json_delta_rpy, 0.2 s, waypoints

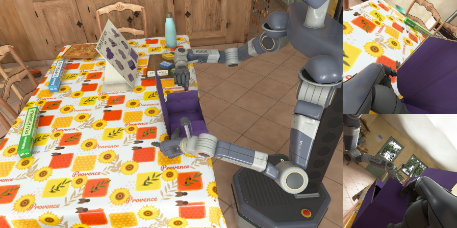R 494 -121 865, 1 68 -73, 1 73 68, 42, tips 15 7 125, 15 85 126, 6 44 75, -10 40 66, -22 39 60. L 599 132 819, 18 -90 -40, -92 -29 25, 76, tips 22 16 121, 15 -106 124, 6 -44 75, -10 -40 67, -21 -39 60. Base. Camera 535 952 1593, 3 -78 -62, -100 3 -8

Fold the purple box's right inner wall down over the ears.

{"right": {"position": {"x": -0.3, "y": 17.6, "z": -8.0}, "rotation": {"roll": -8.6, "pitch": 0.1, "yaw": 1.5}, "grip": 0.44, "thumb": {"thumb_x": -0.1, "thumb_y": -0.1, "thumb_z": 0.0}, "index": {"index_x": 0.0, "index_y": 1.3, "index_z": 0.0}, "middle": {"middle_x": 0.0, "middle_y": 0.0, "middle_z": 0.1}, "ring": {"ring_x": -0.1, "ring_y": 0.6, "ring_z": -0.4}, "little": {"little_x": 0.6, "little_y": 0.4, "little_z": -0.3}}, "left": {"position": {"x": 1.7, "y": 1.1, "z": -6.1}, "rotation": {"roll": 0.8, "pitch": -0.3, "yaw": 0.0}, "grip": 0.63, "thumb": {"thumb_x": -9.2, "thumb_y": -8.2, "thumb_z": 2.1}, "index": {"index_x": 0.1, "index_y": 0.6, "index_z": 0.8}, "middle": {"middle_x": -0.1, "middle_y": -0.2, "middle_z": 0.0}, "ring": {"ring_x": 0.2, "ring_y": 0.2, "ring_z": 0.3}, "little": {"little_x": -0.2, "little_y": 0.0, "little_z": 0.6}}, "base": {"forward": -0.1, "left": 0.0, "turn_left": 0.0}}
